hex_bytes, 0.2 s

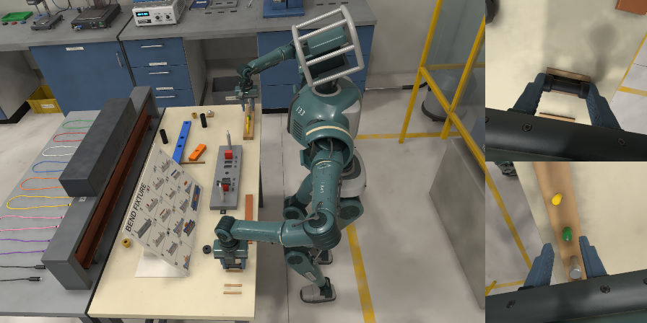R -59 1008 1503, 1 100 0, -100 1 6, 36. L -125 1081 658, 0 100 0, 100 0 -6, 55. Base. Camera 1099, -6 67 74, 100 9 0

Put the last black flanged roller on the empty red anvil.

800800800800800800AC97FD80271F800800800963800800800
